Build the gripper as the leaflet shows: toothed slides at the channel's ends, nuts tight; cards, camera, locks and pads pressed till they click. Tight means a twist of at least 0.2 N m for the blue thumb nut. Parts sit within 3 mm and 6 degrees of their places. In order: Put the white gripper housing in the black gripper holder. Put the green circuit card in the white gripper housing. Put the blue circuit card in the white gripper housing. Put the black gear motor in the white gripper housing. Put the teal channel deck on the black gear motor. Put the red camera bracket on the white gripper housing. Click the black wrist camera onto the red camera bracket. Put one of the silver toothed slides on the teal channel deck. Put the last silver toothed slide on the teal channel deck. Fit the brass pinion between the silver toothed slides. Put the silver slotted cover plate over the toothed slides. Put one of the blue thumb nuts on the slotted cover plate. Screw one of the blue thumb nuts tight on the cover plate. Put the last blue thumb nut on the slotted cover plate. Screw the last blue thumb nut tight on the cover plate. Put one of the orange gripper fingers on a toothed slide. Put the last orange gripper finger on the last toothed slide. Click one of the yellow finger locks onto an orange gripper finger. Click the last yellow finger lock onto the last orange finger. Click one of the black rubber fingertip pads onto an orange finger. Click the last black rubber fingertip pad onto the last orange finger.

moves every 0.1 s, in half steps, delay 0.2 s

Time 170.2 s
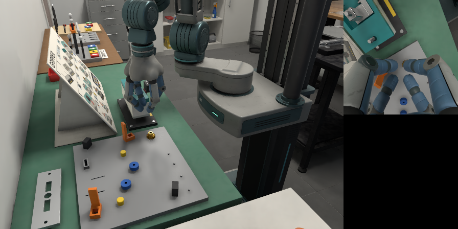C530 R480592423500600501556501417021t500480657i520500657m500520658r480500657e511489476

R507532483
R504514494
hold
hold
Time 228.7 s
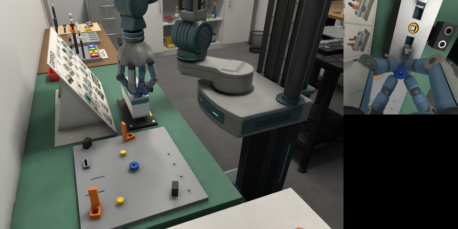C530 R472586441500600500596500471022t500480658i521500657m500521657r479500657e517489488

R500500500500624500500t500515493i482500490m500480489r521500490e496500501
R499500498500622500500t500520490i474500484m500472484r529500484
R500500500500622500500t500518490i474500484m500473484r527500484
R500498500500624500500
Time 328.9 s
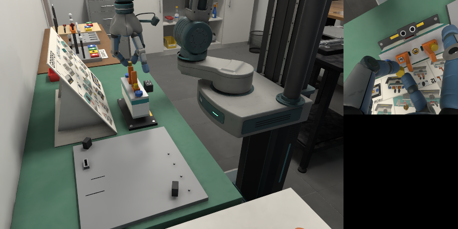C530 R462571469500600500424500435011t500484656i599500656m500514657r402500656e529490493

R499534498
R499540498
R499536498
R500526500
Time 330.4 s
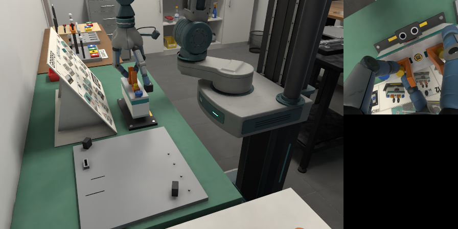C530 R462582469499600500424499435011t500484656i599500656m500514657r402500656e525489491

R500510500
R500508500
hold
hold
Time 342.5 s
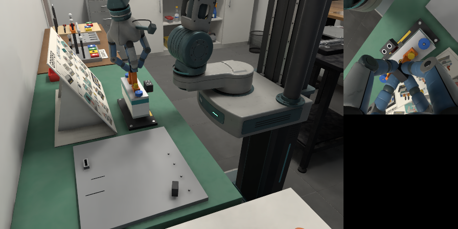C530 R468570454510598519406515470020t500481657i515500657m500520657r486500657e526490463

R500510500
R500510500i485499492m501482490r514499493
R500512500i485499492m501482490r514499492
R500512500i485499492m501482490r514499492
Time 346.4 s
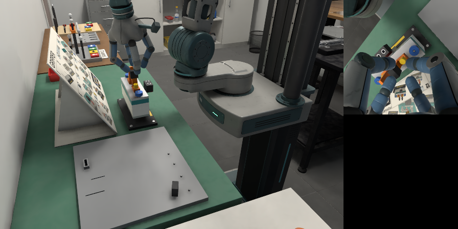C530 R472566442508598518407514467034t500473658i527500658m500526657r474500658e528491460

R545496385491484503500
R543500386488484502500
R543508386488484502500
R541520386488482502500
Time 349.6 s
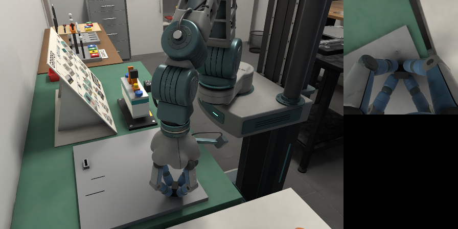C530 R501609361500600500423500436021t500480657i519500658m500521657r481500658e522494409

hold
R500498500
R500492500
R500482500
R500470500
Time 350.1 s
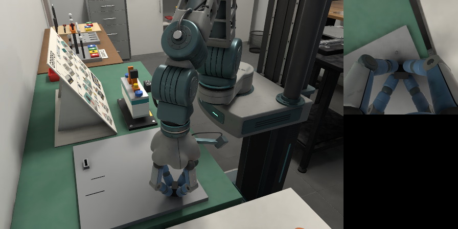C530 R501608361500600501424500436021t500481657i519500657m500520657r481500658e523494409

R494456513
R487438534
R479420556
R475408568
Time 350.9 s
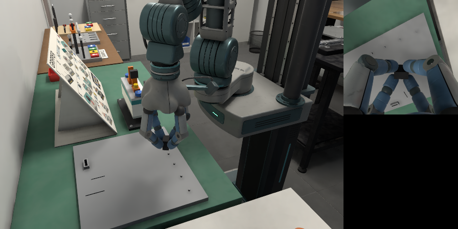C530 R494579378499600499421499439020t500481657i519500657m500520657r481500657e531489437

R465428595504540499500
R462444604502542499500
R460462611502546499500
R458478616502548499500
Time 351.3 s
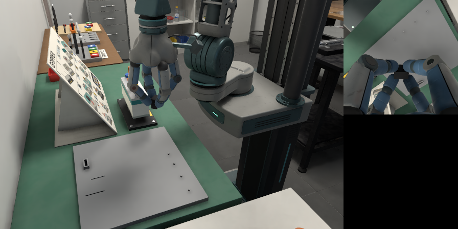C530 R487564398499600499407499463020t500481657i519500657m500520657r481500657e538491450

R457490619502548499500
R457496619502548499500
R457500619504548499500
R455504620502548499500
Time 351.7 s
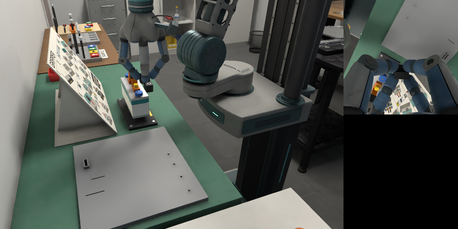C530 R479561422499600499400499496020t500481657i519500657m500520657r481500657e543495456

R457508619502544499500
R457512619502542499500
R460518609502536499500
R465524595502528499500
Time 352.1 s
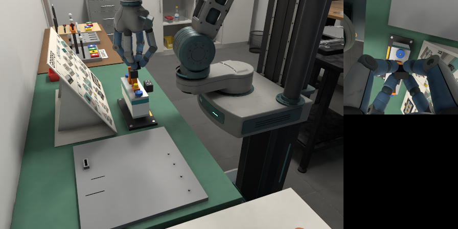C530 R470562447500600500404500528020t500481657i519500657m500520657r481500657e542495456

R473524575503518501500
R481520553t500513494m499478488
R489512529
R496506512500502500500t500511495i481500490m499481490r520500489
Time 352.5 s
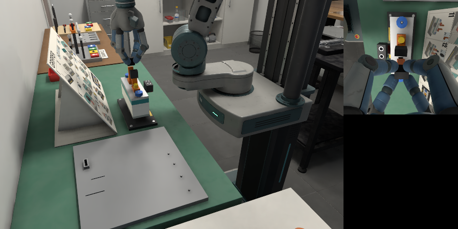C530 R464567463500600500409500541020t500481657i519500657m500520657r481500657e536493457

R499502503t500509496i485501492m499484492r517501491
Rm499484492
Rm499484492
Rt500509496m499484492
R500504500503498501500
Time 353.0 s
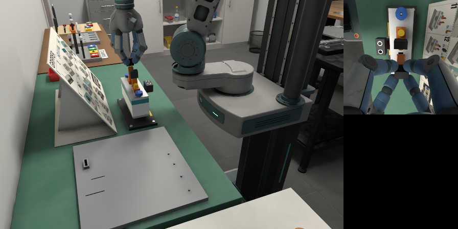C530 R464568465500600500409500542021t500481657i520500657m500520657r481500657e535493458

R501508502
R503510501
R500510500
R500512500
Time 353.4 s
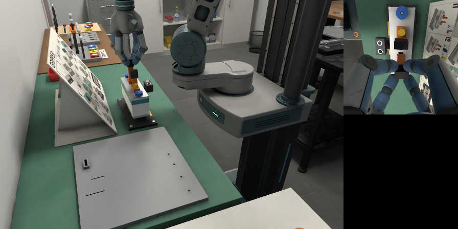C530 R464569465500600501409500541021t500481657i520500657m500520657r481500657e535493458

R500512500
R500512500
R500510500
R500510500
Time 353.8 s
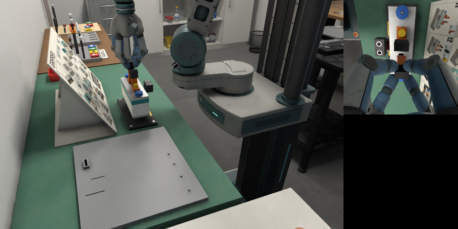C530 R464571465500600501409499541021t500481657i520500657m500520657r481500657e535493458

R500510500
R500512500
R500512500
R500510500
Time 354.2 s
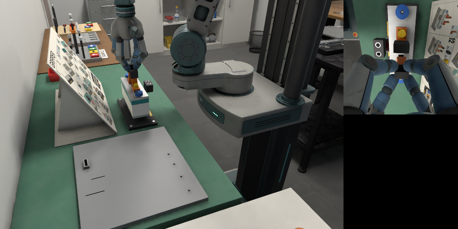C530 R464573465500600501409499541021t500481657i520500657m500520657r481500657e534492458

R500510500i483501491m499483491r518501491
Rt500511495i481501490m499481490r520501489
Rt500512494i479501488m499479488r522501488
Rt500513494i478501488m499478488r523501487
Ri478501488m499478488r522501487
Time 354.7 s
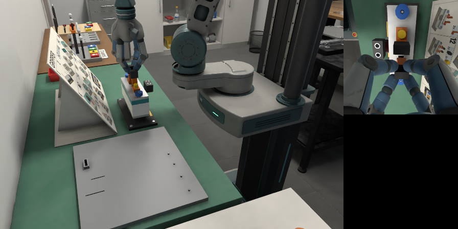C530 R464575465500600501409499541020t500481657i519500657m500520657r481500657e534492458

Ri478501488m499478488r522501487
R498500501
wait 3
Rt500511495i480501489m499480489r520501489
Rt500505498i491500496m500491496r509500496
Rt500499500i501500500m500501500r499500500
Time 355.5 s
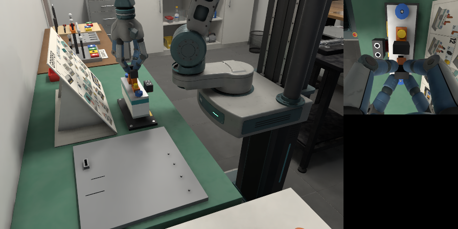C530 R464574465500600501409499541021t500480657i520500657m500521657r481500657e534492458

Rt500497500i503500500m500502500r497500500
R500502500t500496500i504500500m500504500r496500500
Rt500494500i506500500m500506500r493500500
Ri506500500m500506500
Ri504500500m500503500
Ri501500500
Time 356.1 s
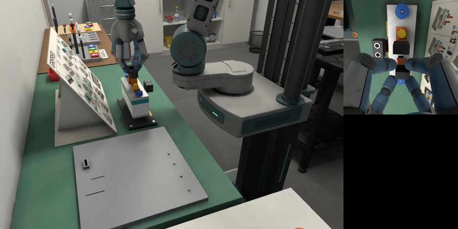C530 R464575465500600501409499541032t500475657i525500657m500526657r475500657e534492458

R500498500m500499500
R500494500
R500484500
R502474499500498500500
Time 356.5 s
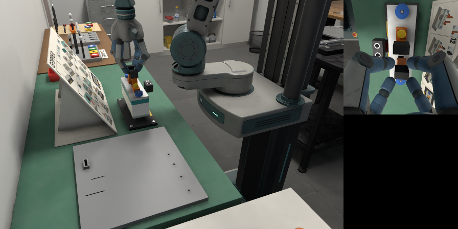C530 R464574465500600501409499541036t500473657i528500657m500528657r473500657e534492458

R518464502500486500500
R538458506500470500500
R538468506500470500500e539518491
R518486504e514504468
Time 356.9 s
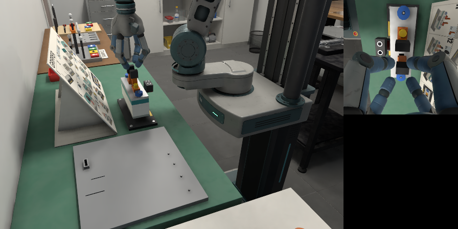C530 R466568465499600501406499535035t500473657i527500657m500527657r472500657e540495458

R502498499e494494453
Re487492451
Re487492451
Re486490454
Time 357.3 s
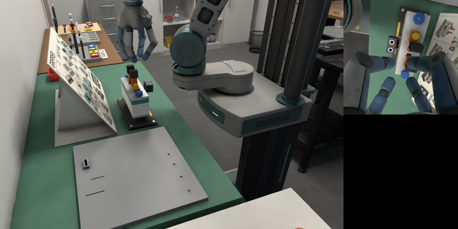C530 R470565466499600501403499525035t500473657i527500657m500527657r472500657e541495450

Re487488458
Re487488462
Re488490466
Re488490470
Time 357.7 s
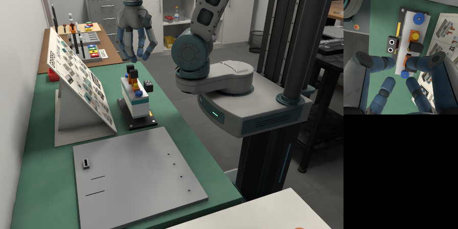C530 R470565466499600501403499525035t500473657i527500657m500527657r472500657e538493441

Re488490472
Re490490476
Re491492480
hold
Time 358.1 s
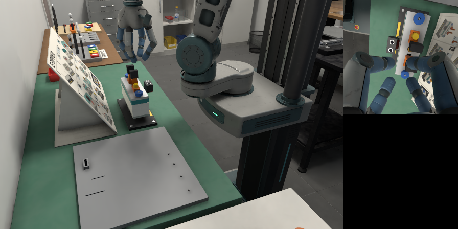C530 R470565466499600501403499525035t500473657i527500657m500527657r472500657e536491436

Re493494487
R500500500500498500500t500497500i503500500m500503500r497500500
R515494499500472500500t500485500i515500500m500515500r485500500
R532484506500436500500t500474500i526500500m500526500r474500500
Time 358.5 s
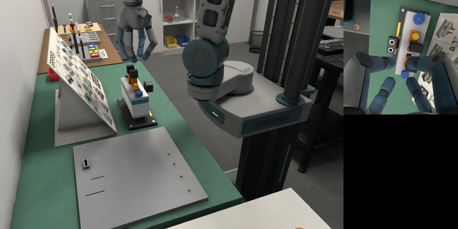C530 R470565466500600501403499525035t500473657i528500657m500527657r472500657e533489433

R543478508500412500500t500468500i533500500m500533500r467500500e527500476
R544478506500406500500
R544482504502404499500
R543484508501406497500
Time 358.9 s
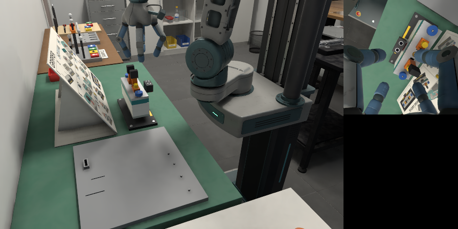C530 R477562467499600500403499478094t500442658i556500658m500555658r444500658e539490428

R542484506501414497500
R540484505501426497500
R533488503501442497500
R527492503499460498500
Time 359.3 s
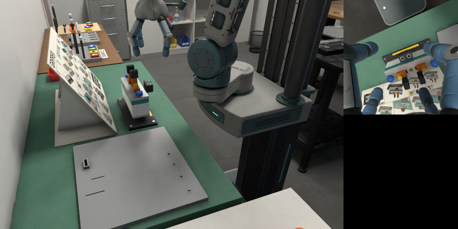C530 R485558468499600500436499423109t500436657i564500658m500564657r436500658e543492423

R516496503499478498500
R507498502
hold
hold
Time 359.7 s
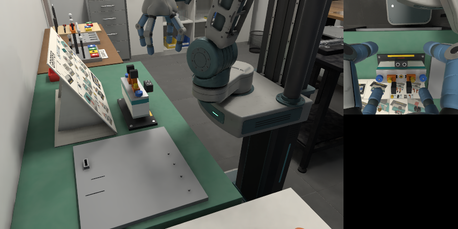C530 R490557469500600500458500409109t500436657i564500658m500564657r436500658e544492421

hold
hold
hold
hold
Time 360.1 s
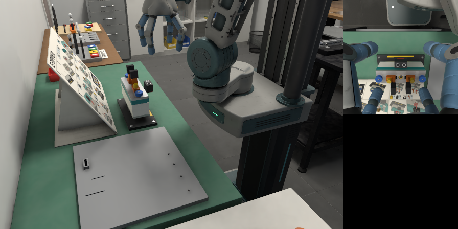C530 R490557469500600500458500409109t500436657i564500658m500564657r436500658e544492421

hold
hold
hold
hold
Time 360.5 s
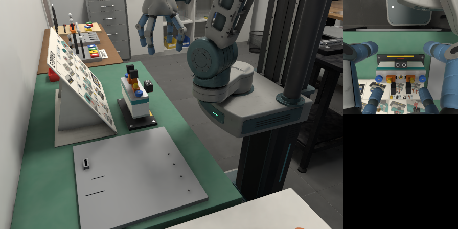C530 R490557469500600500458500409109t500436657i564500658m500564657r436500658e544492421

hold
hold
hold
hold
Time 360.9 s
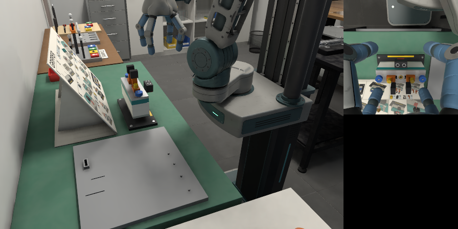C530 R490557469500600500458500409109t500436657i564500658m500564657r436500658e544492421

done
